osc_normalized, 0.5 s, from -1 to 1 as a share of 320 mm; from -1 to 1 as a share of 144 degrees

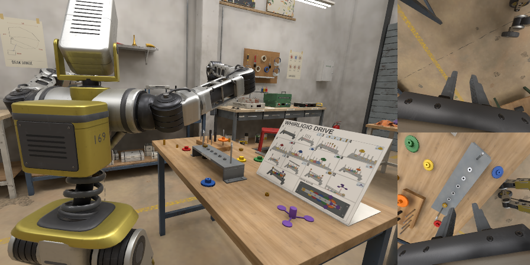R 499 -320 289, 1 0 -100, -99 14 -1, 36. L 586 368 231, 1 0 -100, -99 14 -1, 28. Base. Camera -501 -379 407, 97 13 -22, 13 -99 2

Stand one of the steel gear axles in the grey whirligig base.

[0.000, 0.000, 0.000, 0.000, 0.000, 0.000, 0.35, -0.002, 0.000, 0.001, 0.000, 0.000, 0.000, 0.49, 0.402, 0.000, 0.000]
